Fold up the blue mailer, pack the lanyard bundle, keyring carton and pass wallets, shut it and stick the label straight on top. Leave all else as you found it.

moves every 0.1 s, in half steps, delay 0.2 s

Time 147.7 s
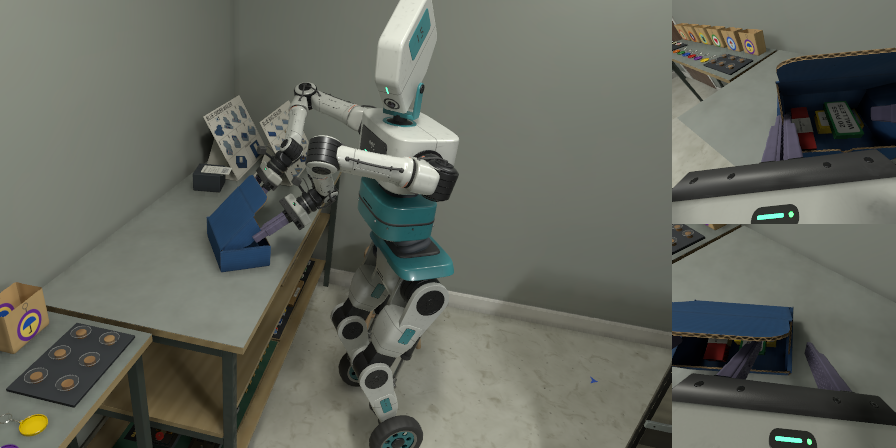C527 R436691631440576476468505595080e485610717 L455691583421552467458495591002e502607549

R504502516
R509506529e524516531
R511506534e529524536
R508504539504502501500e529520534
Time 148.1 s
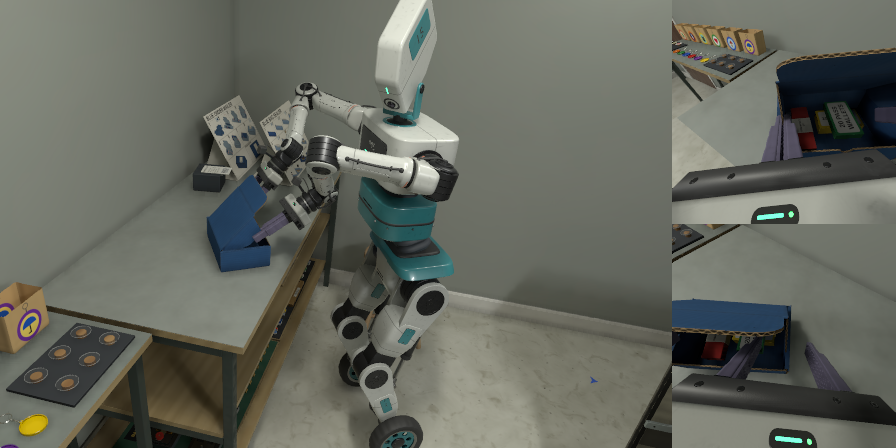C527 R437691634440576476468505595080e487612720 L455691583421552466458495591002e502607549

R493498557518512506500e508500508
R487490571535516508500
R499470548555496497500
R518456514569470481500
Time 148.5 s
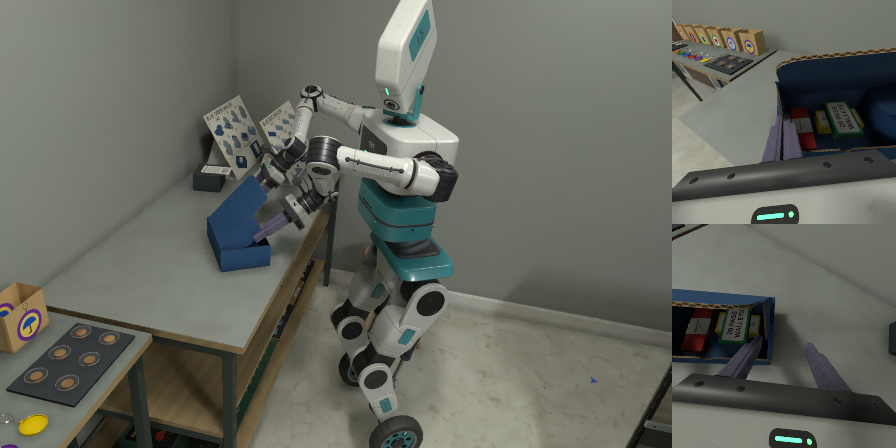C527 R437691647436577490475491596080e490613723 L455691583421552466458496591002e502607549

R525444492573452470500
R522434482571446462500
R518424471559440457500
R515418459544432454500
